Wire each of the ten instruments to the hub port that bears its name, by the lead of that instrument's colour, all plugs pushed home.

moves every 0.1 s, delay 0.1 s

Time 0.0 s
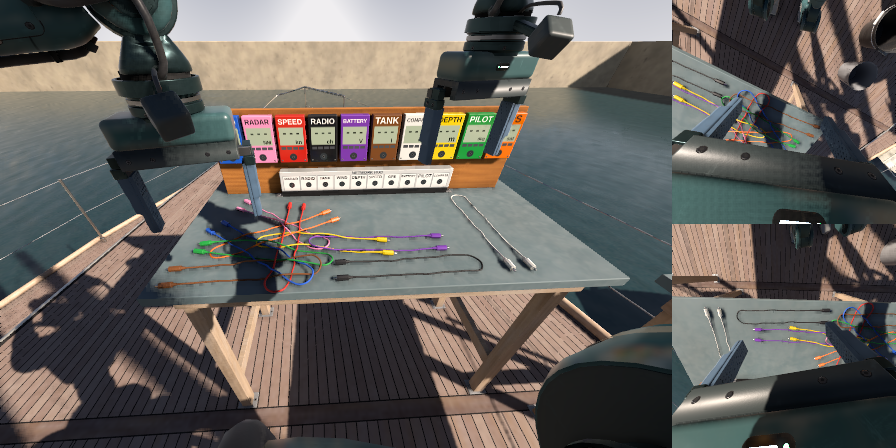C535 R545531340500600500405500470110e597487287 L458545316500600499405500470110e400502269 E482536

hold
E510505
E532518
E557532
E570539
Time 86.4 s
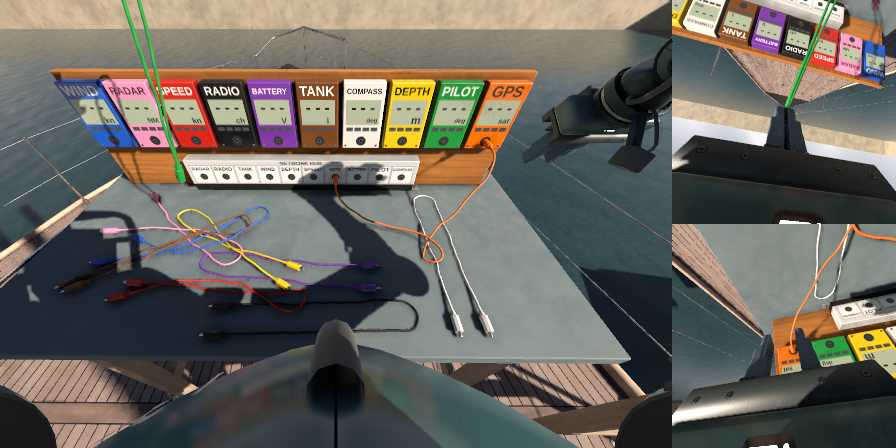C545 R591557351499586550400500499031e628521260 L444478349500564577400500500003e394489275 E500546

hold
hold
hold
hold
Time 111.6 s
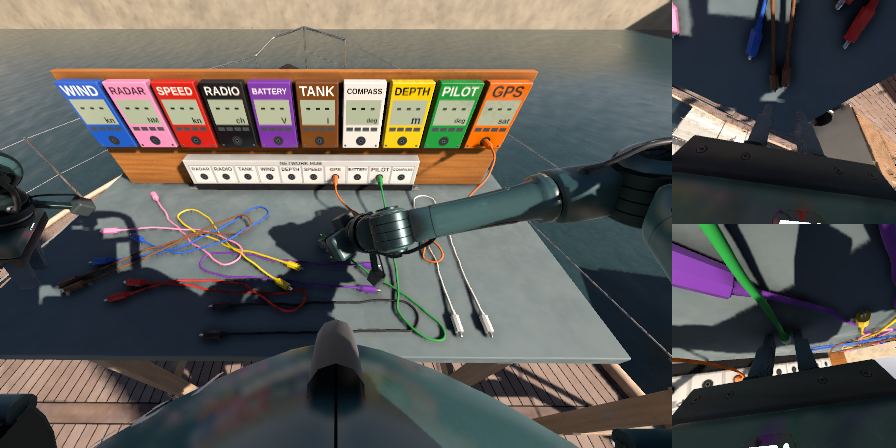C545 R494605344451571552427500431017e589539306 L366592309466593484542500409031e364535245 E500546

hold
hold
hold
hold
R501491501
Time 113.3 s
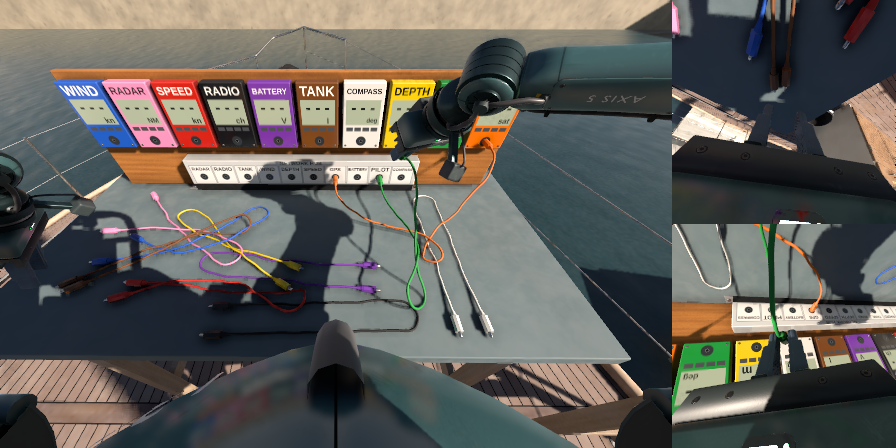C545 R537561365481577561405500470013e609511287 L366592309466593484542500409031e364535245 E500546

R565508524507520501500
R553513525507516500500
R537517527505512500500
R520516523503507500500
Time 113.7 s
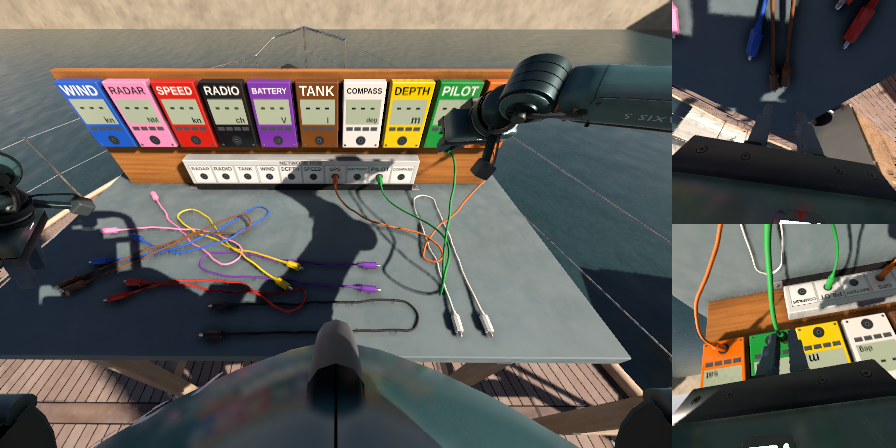C545 R562565375497571570400500495013e614517284 L366591309466593484542500409031e364535245 E500546

R507512516501503500500
R501506508
hold
hold
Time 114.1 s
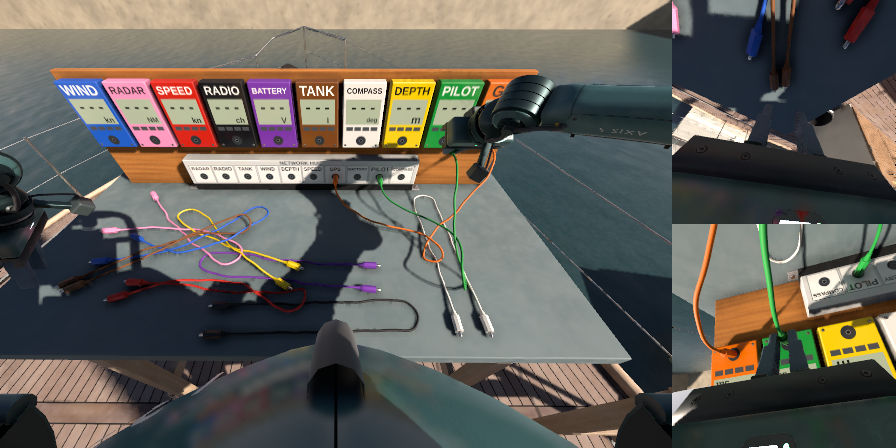C545 R565569381500570571400500500013e613518286 L366591309466593484542500409031e364535245 E500546

hold
hold
hold
R500500503500501500500
R500500506
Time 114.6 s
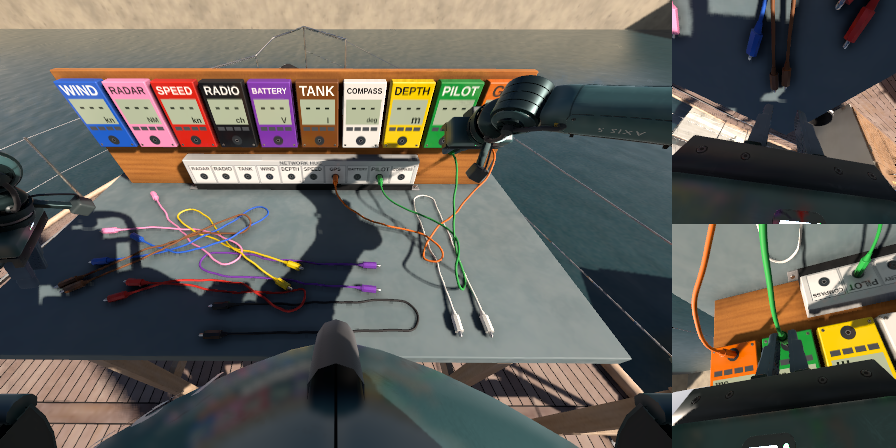C545 R565569382500570571400500500013e612518286 L366591309466593484542500409031e364535245 E500546

R500500507
R500500507
R500500507501500500500
R500500508
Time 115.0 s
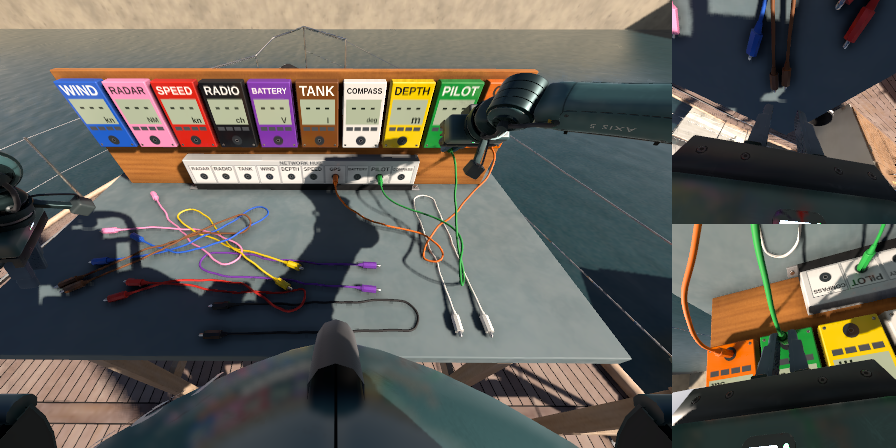C545 R565569385500570571400500501013e611518288 L366591309466593484542500409031e364535245 E500546

R500500509
R500500508
R500500505
hold
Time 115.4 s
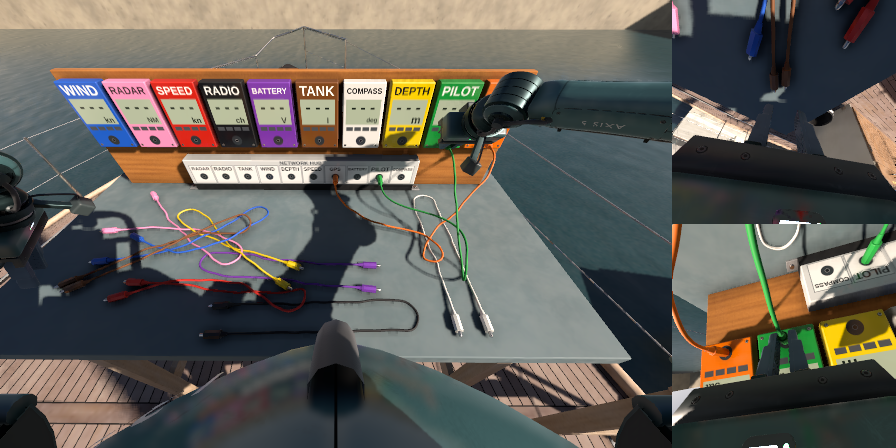C545 R565569387501570571400500501013e609518290 L366591309466593484542500409031e364535245 E500546

hold
hold
R499500505500500500500
R499499508
R499499510
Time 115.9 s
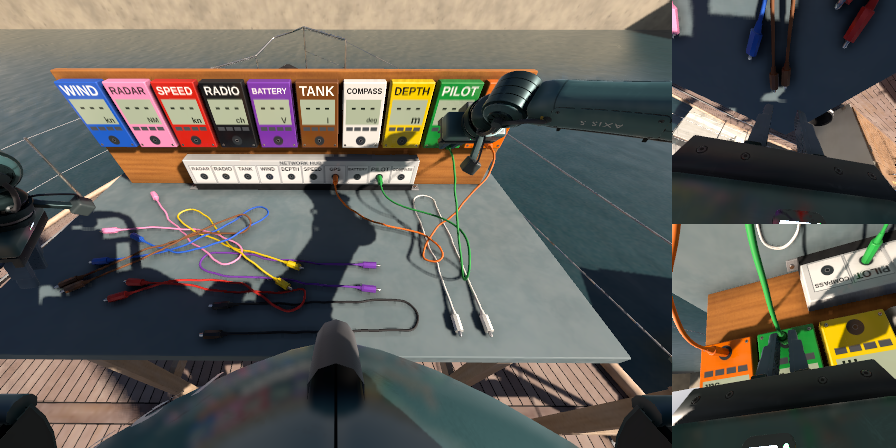C545 R565569388501571571400500501013e609518291 L366591309466593485542500409031e364535245 E500546

R499499512
R499499512
hold
hold
